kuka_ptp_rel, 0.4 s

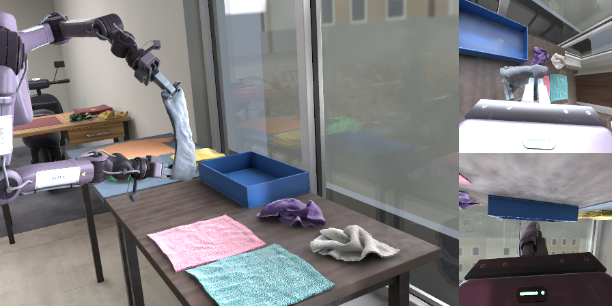R joints -13 -8 -28 93 19 -10 -19, 535 7 126, 93 18 -34, -23 96 -14, 4. L joints 107 43 -100 114 -47 -8 -16, 546 13 392, 49 -49 -72, -11 -85 51, 6. Torso joints 848. Base. Camera 46 -1353 544, 44 87 -25, 88 -47 -8

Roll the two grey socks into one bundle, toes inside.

R: PTP_REL {A1 0.31, A2 0.34, A3 -0.66, A4 0.31, A5 0.80, A6 -0.88, A7 17.61}
R: GRIP(0.0)
L: PTP_REL {A1 0.10, A2 -0.17, A3 -0.18, A4 0.34, A5 -0.61, A6 -0.56, A7 0.68}
L: GRIP(5.6)
SET_torso({t1 -1.3})
